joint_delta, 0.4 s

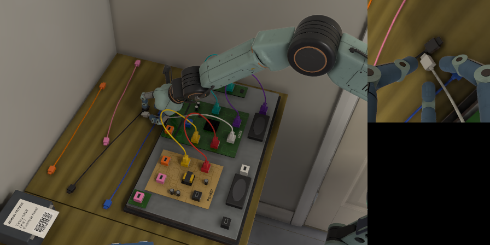R joints 4 60 70 142 -10 28, 762 -78 862, 60 -15 -79, -80 -12 -59, 31, tips 0 -23 147, 20 11 147, -21 12 146. Torso joints 306. Base. Camera 368 783 1907, 21 -61 -76, -95 -32 0

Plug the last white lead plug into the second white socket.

R500507496488501513501t500501500i500500500m500500500
